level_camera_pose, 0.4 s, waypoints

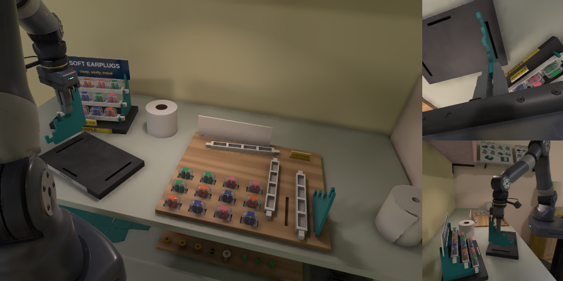R -397 433 744, 1 100 -1, -85 1 52, 6. Base. Camera 1320, 3 58 82, 100 -5 0
R401608436501600499415501552006 B500500500

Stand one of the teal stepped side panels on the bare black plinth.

R400614436501600500415500552005
